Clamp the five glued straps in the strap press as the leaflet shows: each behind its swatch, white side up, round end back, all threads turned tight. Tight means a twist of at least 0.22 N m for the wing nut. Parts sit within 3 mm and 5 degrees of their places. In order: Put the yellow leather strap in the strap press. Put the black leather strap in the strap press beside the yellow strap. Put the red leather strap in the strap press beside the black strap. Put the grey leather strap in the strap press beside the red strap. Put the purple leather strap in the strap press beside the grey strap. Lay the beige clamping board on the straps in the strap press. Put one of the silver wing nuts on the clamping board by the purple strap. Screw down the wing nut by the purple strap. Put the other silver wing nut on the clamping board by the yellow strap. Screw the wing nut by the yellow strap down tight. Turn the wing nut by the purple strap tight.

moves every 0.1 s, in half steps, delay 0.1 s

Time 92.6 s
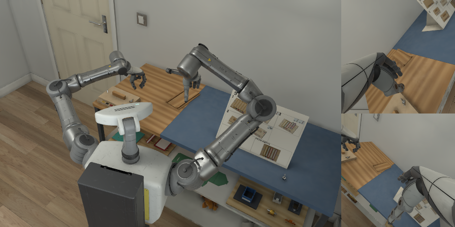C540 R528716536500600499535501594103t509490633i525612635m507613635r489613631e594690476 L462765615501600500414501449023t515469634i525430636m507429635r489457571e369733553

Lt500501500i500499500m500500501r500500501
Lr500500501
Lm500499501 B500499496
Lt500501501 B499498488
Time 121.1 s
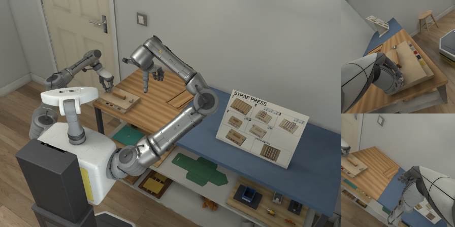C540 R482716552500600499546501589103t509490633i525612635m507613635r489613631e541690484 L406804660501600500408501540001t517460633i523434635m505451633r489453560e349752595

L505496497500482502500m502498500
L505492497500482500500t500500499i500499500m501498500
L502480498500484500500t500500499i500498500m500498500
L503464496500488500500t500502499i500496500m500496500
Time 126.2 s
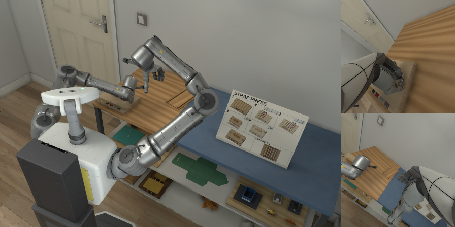C540 R483716552499600499546501589103t509490633i525612635m507613635r489613631e541690484 L447804632500600500525500403017t516466634i526433636m507433635r489457571e365738595

Li500506500m500505500
Lt500499500i500506500m500505500
Li500501500m500505500
Lm500505500
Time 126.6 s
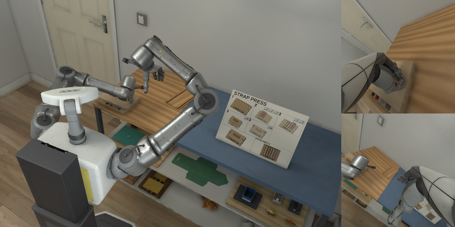C540 R483716552499600499546501589103t509490633i525612635m507613635r489613631e541690484 L447803632500600500521500402010t516464635i526437636m507439636r489457571e364739596

Lm500505500
Lt501485496i498510497m500505497r500500499
Lt503473489i497516494m499509493r500500497
Lt504464483i496521491m499512491
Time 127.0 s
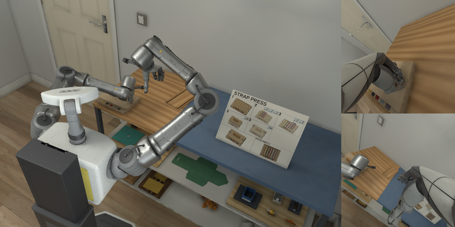C540 R483716552499600499546501589103t509490633i525612635m507613635r489613631e541690484 L447803632500600500521500402004t516462634i526438636m507446634r489457570e364739596

L498498498500504500500t504466484r500500497
L500498500500526500500t503467484i494522491m499508496r500500497
L500498500500550500500t503468484i493521491r500500497
L498498502500562500500t503468485r500500497e447496498
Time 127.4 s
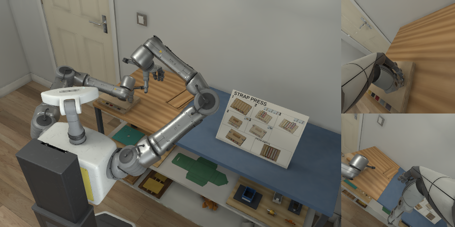C540 R483716552499600499546501589103t509490633i525612635m507613635r489613631e541690484 L448803632500600500509500400000t517457633i521442635m504449631r489456566e360739596

L495500503500564498500t502471486m502508495r500499497
L497502504498566498500t502471486r500499497
L497502504498566500500t502471486m502509495e454496495
L497502504498564500500t502471486r500499498
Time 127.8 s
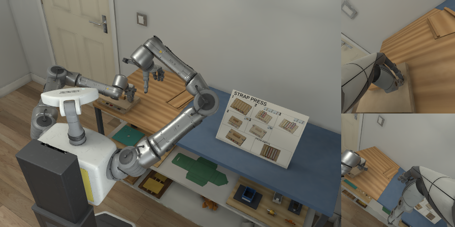C540 R483716552499600499546501589103t509490633i525612635m507613635r489613631e540691484 L447803632500600500464500407000t517457633i524442635m503450631r489456562e349737595

L499502504498564498500t502471486m501509494
L500502502498566498500t502471486r500498499
L500502502500568498500t502471486i497519491
L500502502500566498500t502471486e495480497
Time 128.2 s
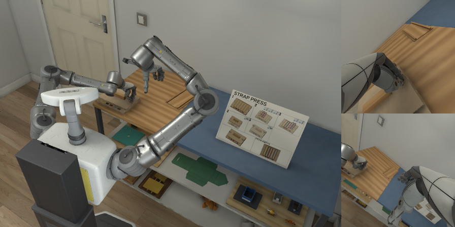C540 R483716552500600499546501589103t509490633i525612635m507613635r489613631e541690484 L447803633499600499427499432000t517457633i524441635m507449632r489454560e343736593

L500502502500564500500t502471486
L500504502500556500500t502471486
L500504500500544500500t502471486
L500504500500530500500t502471486i497520491
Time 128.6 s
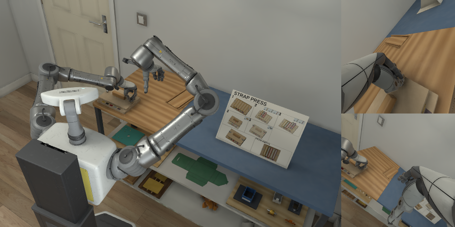C540 R483716551499600499546501589103t509490633i525612635m507613635r489613631e541690484 L448803633500600500406500466000t517457633i524441635m507449632r489453560e344732593

L500504500500522500500t502471486
L500504500500518502500t502471486
L500504502500516502500t502471486
L500504502500516502500t502472486
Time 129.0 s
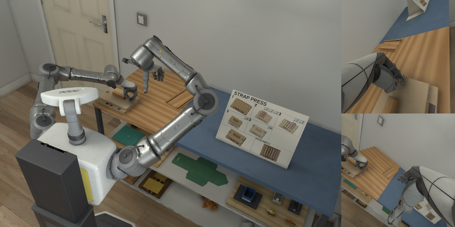C540 R483716551500600499546501589103t509490633i525612635m507613635r489613631e541690484 L448803633500600500402500478000t517457633i522440636m507449632r489453560e345733593

L500504502500516500500t502472486
L500504502500516500500t502470486i499522490m498511493
L500504502500518502500t502470486
L500504502500518502500t502471487
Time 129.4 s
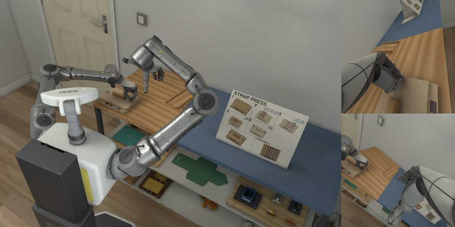C540 R483716551500600499546501589103t509490633i525612635m507613635r489613631e541690484 L448803633500600500401500487000t517457633i521440636m507449632r489453560e346735594

L500504502500516500500t501471487
L500504502500516500500t501471486
L500504502500516502500t501471486e518508504
L502504502500516502500t501471487
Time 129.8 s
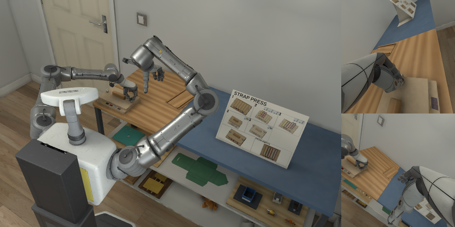C540 R483716551500600499546501589103t509490633i525612635m507613635r489613631e541690484 L448803633501600499400501496000t517457633i520440636m507449632r489453560e347736594

L502504502502516502500t501472487
L502504502500518500500t501472487i500523490m498511492
L502504502500518500500t501472487
L502504502500516502500t500472487m498512492
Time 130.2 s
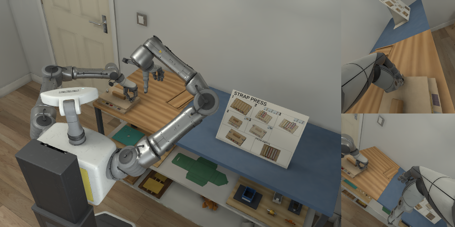C540 R483716552500600499546501589103t509490633i525612635m507613635r489613631e541690484 L448803633501600500400501505000t517457633i523440636m507449632r489453560e348738594

L500504502500516502500t501471486i496523489
L500504502500518502500t501471487
L500504502500518502500t501470487
L500504502500518500500t501471487
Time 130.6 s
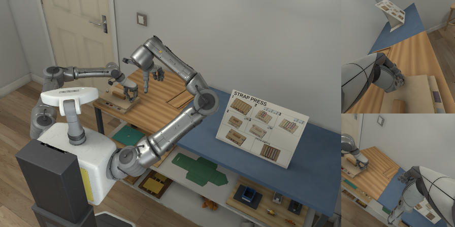C540 R483716551500600499546501589103t509490633i525612635m507613635r489613631e541690484 L448803633500600500401500513000t517458633i524440636m506450632r489453560e350739595

L500504502500516500500t501470487
L500504502500516500500t501470487
L500504502500520500500t501471486
L502506502500528500500t501471486
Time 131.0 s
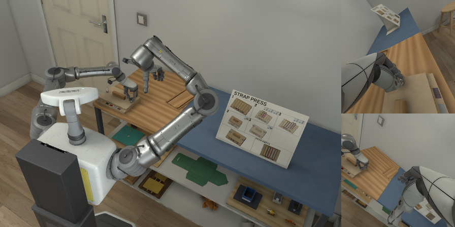C540 R483716551500600499546501589103t509490633i525612635m507613635r489613631e541690484 L448803632500600499402501522000t517457634i523438637m506450632r489453560e351741595

L502506502502534500500t500472487
L502506502502530502500t500473488e542508504
L502506502500524502500t500473488
L502506502500520500500t500473488i498527488
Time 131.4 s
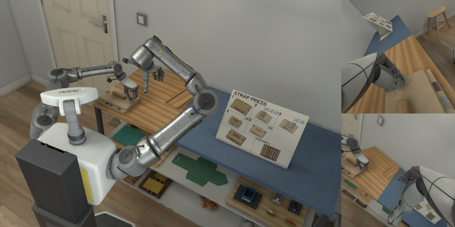C540 R483716551500600499546501589103t509490633i525612635m507613635r489613631e541690484 L448803632500600500407500538000t517457633i522438637m506450632r489453560e356742596

L502506502500520500500t500473488
L502506502500518500500t500473488
L502506502500518500500t500473488
Lt499474488i498528487
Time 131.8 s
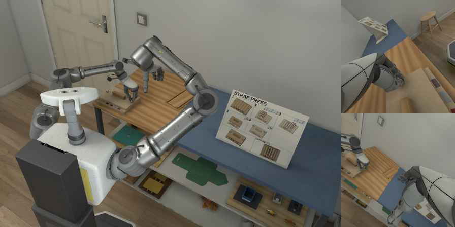C540 R483716551500600499546501589103t509490633i525612635m507613635r489613631e541690484 L448803632500600499411500545000t517456633i522437637m506450632r489453560e359743596

Lt499474488
Lt499474488
Lt499474488
L500500500500500500500t499474489
Lt499474489
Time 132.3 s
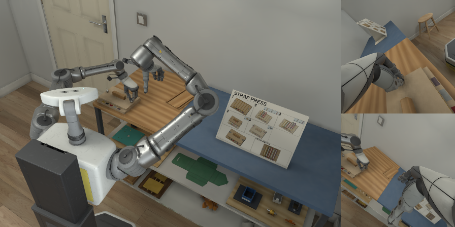C540 R483716551500600499546501589103t509490633i525612635m507613635r489613631e541690484 L448802632500600499412500547000t517457633i522437637m506450632r489453560e359743596

Lt499474489i498529487
Lt499474489
L500498498500500500500t499474488
Lt498475488i498529486
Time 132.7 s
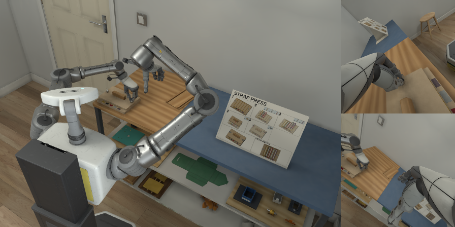C540 R483716552500600499546501589103t509490633i525612635m507613635r489613631e541690484 L448802632500600499410500545000t517456634i522437637m506450632r489453560e358743596

Lt498475488
Lt498475488
L498498498500500500500t498475489m499510493
Lt498474488
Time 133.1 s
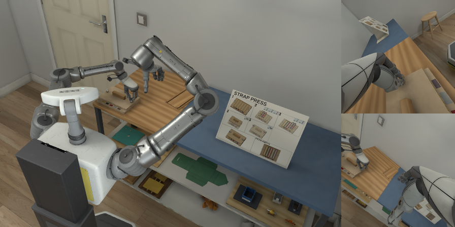C540 R483716552499600499546501589103t509490633i525612635m507613635r489613631e541690484 L448802632500600499409500542000t517457633i522438637m506450632r489453560e357743596

L498498498t498474488
Lt498474488
Lt498474489i497529486
L498500498500508500500t499485495i499517494m500505497
L500504500502510500500t500499500i500502500m500501500
L500508502502500500500t500501500i499500500m500499500
